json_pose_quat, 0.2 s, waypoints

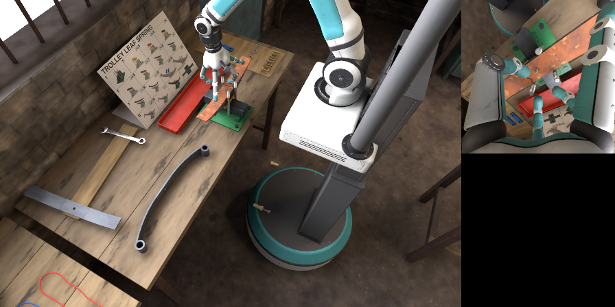R 482 14 1032, -19 0 -98, 98 0 -19, 52, tips 0 -34 136, 111 -36 131, 20 27 135, -20 27 135, -112 -36 130. Base. Camera 30 793 1923, 25 -47 -85, -88 -47 0
{"arm": {"position": [0.482, 0.014, 1.032], "rotation": [0.066, -0.705, -0.703, 0.068], "gripper": 0.052, "thumb": [0.000, -0.034, 0.136], "index": [0.111, -0.036, 0.131], "middle": [0.020, 0.027, 0.135], "ring": [-0.020, 0.027, 0.135], "little": [-0.112, -0.036, 0.130]}, "base": [0.000, 0.000, 0.000]}

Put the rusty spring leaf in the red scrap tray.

{"arm": {"position": [0.481, 0.014, 1.014], "rotation": [0.067, -0.706, -0.702, 0.068], "index": [0.114, -0.037, 0.127], "middle": [0.020, 0.028, 0.135], "ring": [-0.020, 0.028, 0.135], "little": [-0.113, -0.037, 0.129]}}
